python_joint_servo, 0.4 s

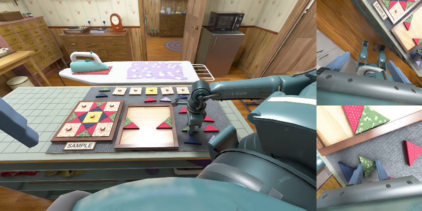R joints 103 93 -122 133 -104 77 -7, 283 -358 21, 0 -1 -100, 77 -64 0, 36. L joints 146 37 -100 120 -40 90 -101, 269 106 332, 0 0 -100, 0 -100 0, 110. Torso joints 397. Base. Head -35 43. Camera 97 -48 470, 60 -42 -68, -58 -82 0
right.servo_j([1.804, 1.616, -2.133, 2.327, -1.813, 1.344, -0.129])
right.gripper.move(0.036)
left.servo_j([2.541, 0.640, -1.749, 2.098, -0.700, 1.569, -1.755])
left.gripper.move(0.110)
torso.move(0.397)
base.move(0.000, 0.000, 0.000)
head.move(-0.614, 0.750)

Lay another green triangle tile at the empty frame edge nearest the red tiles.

right.servo_j([1.850, 1.631, -2.051, 2.358, -1.731, 1.445, -0.130])
right.gripper.move(0.033)
head.move(-0.612, 0.750)
